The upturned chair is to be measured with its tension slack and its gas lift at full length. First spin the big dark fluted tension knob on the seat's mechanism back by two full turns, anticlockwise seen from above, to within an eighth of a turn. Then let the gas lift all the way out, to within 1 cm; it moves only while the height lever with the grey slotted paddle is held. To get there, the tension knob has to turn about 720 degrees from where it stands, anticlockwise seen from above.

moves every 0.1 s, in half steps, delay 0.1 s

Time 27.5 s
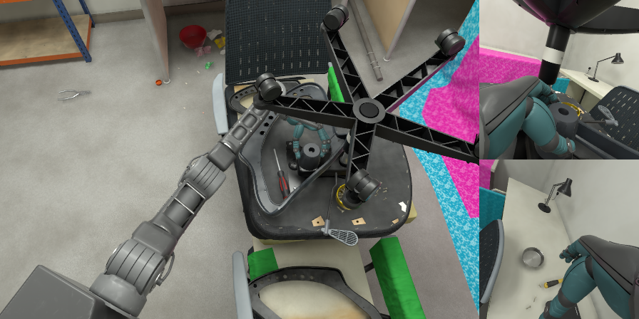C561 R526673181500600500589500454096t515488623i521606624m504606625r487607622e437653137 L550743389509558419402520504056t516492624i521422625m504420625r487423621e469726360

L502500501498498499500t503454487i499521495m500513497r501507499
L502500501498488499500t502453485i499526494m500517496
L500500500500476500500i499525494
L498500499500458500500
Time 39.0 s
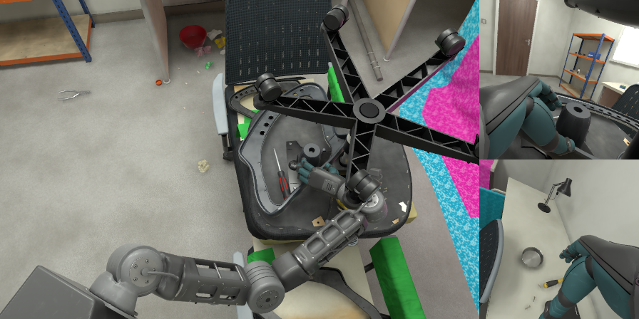C561 R526673181500600500589500454096t515488623i521606624m504606625r487607622e437653137 L552740376493561579596524489073t515498624i520411625m504410626r487412622e506741286

L519484432488528516500i501500500
L520484431485532517500t500498500m500501500
L522486432486534520500t500498500e476518453
L521490433486534520500
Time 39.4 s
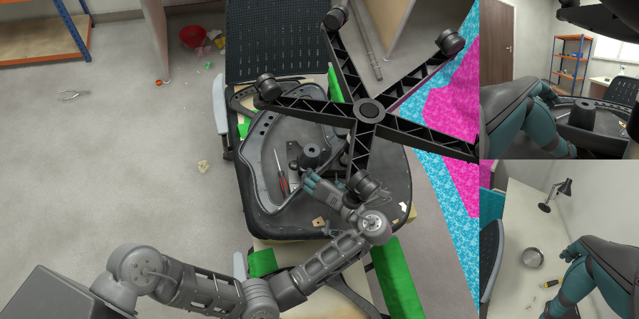C561 R526673181500600500589500454096t515488623i521606624m504606625r487607622e437653137 L556737362501567574589533468075t515499624i521409625m504408625r487408622e503743275

L521496433486534520500
L523500430485532517500
L523504430487532518500
L522506432487532518500e477516477
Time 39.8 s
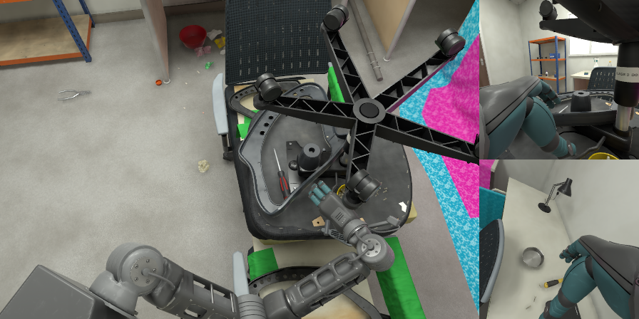C561 R526673181500600500589500454096t515488623i521606624m504606625r487607622e437653137 L561737348508575566574540446075t515498624i521409625m504409625r487408622e498745266

L521512438487530518500e477524496
L517518447489526514500e480524507
L514528462491518511500e480522509
L508538475494512506500e483520509
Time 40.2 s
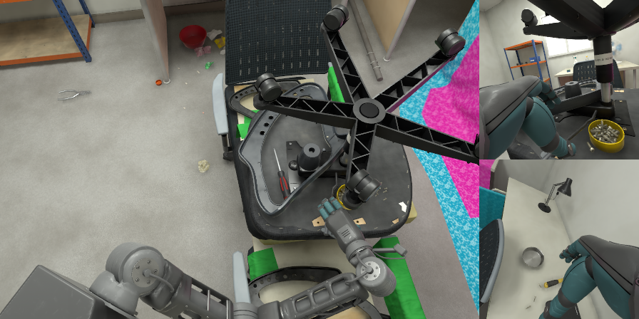C561 R526673181500600500589500454096t515488623i521606624m504606625r487607622e437653137 L564739336511580559558543431075t515498624i521409625m504409625r487408622e495749266

L504546489e484524516
L502544497e484524523
L500540500e488520521
L499538502
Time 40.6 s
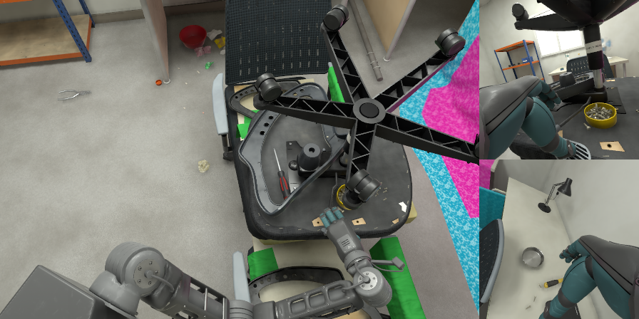C561 R526674181500600500589500454096t515488623i521606624m504606625r487607622e437653137 L566748333512582556553542427074t515498624i521409625m504409625r487408622e491753269

L499542502
L499542502
L499538502501500503500t499502500
L499534502
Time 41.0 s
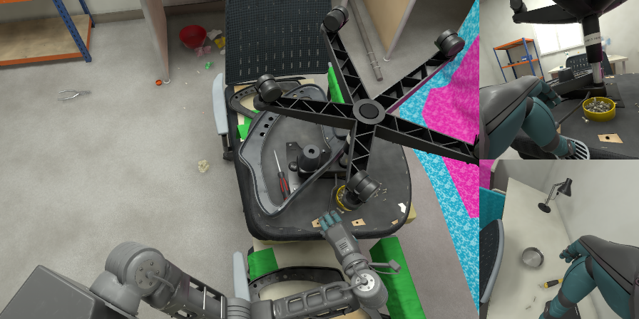C561 R526673181500600500589500454096t515488623i521606624m504606625r487607622e437653137 L566755333513582555553541426072t516496624i521409625m504409625r487408622e489756270

L498528503t498503500
L498522503
Lt498504500
hold
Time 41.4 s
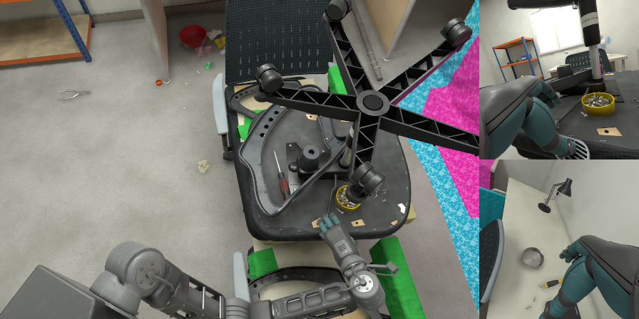C561 R526673181500600500589500454096t515488623i521606624m504606625r487607622e437653137 L566758333513582555553541426072t516496624i521409625m504409625r487408622e488756270

Lt498504500
Lt498505500
Lt497505500
hold
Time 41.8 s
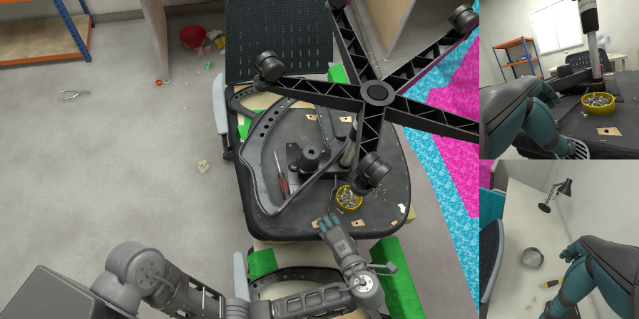C561 R526673181500600500589500454096t515488623i521606624m504606625r487607622e437653137 L566758333513582555553541426073t516496625i521409625m504409625r487408622e488756270

Lt497505499
hold
Lt497506499
Lt497506499
hold
Lt497506499
hold
L497506501t497506499
L497502501t497507499
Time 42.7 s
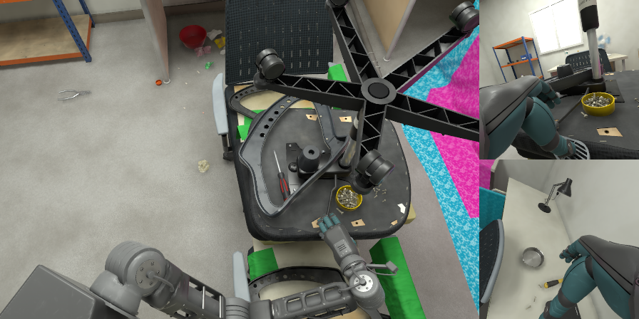C561 R526673181500600500589500454096t515488623i521606624m504606625r487607622e437653137 L566758333513582555553541426074t515497625i521409625m504409625r487408622e488756270

L498492499
L498478499
L502464497
L505454491502502501500
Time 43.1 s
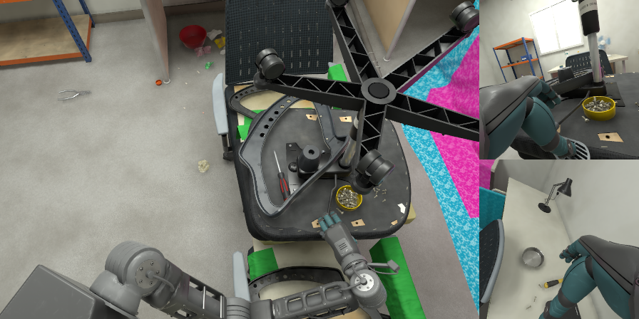C561 R526673181500600500589500454096t515488623i521606624m504606625r487607622e437653137 L566753333512582555553542426074t516497625i521409625m504409625r487408622e490755270

L511448478502506501500t496507498
L517446464501510503500t497506499
L527444446500512500500t501497500
L537448434500516500500t503495501
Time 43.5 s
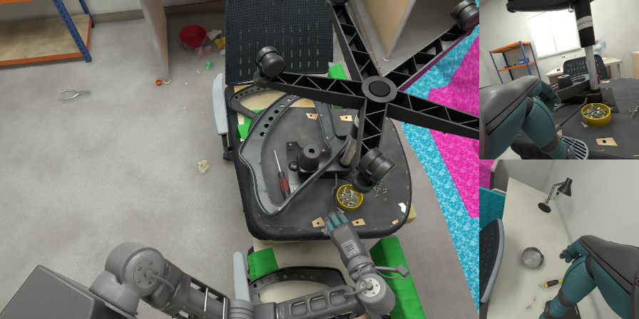C561 R526673181500600500589500454096t515488623i521606624m504606625r487607622e437653137 L570742326515582555548542423079t512503624i521409625m504409625r487408622e493751267

L544452422500520500500e517472480
L545456417500520500500e518474490
L540462424500518500500e516476489
L535468437500516500500t500499500
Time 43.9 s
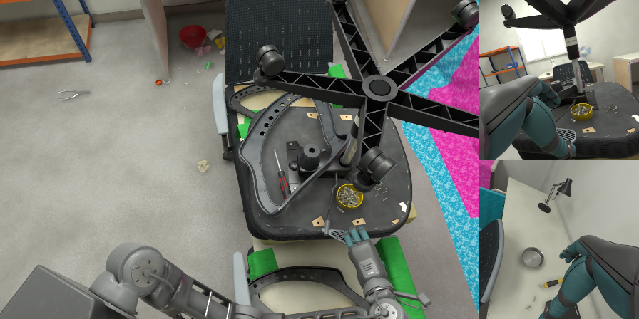C561 R526673181500600500589500454096t515488623i521606624m504606625r487607622e437653137 L579733310522582552538542418075t515499624i521409625m504409625r487408622e497746264

L527476451500514500500
L518484466e507488497
L508492482500504500500e506496506
L503496495500502500500
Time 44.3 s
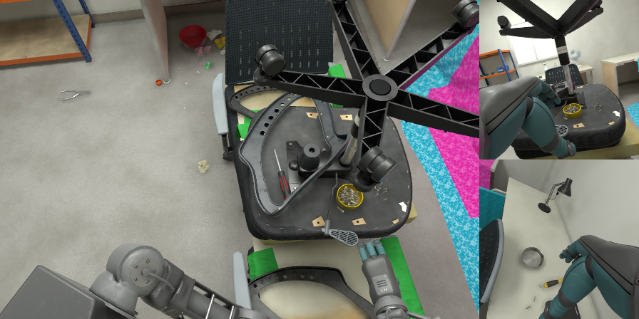C561 R526673181500600500589500454096t515488623i521606624m504606625r487607622e437653137 L583730302525582551532543415074t515498624i521409625m504409625r487408622e499743263

hold
hold
hold
hold
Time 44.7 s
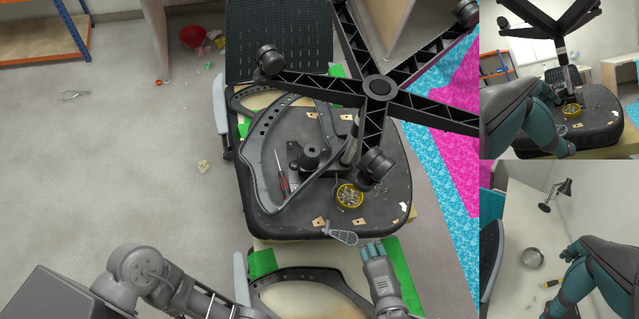C561 R526673181500600500589500454096t515488623i521606624m504606625r487607622e437653137 L583730302526582551532542415074t515498624i521409625m504409625r487408622e499743263

hold
hold
hold
hold
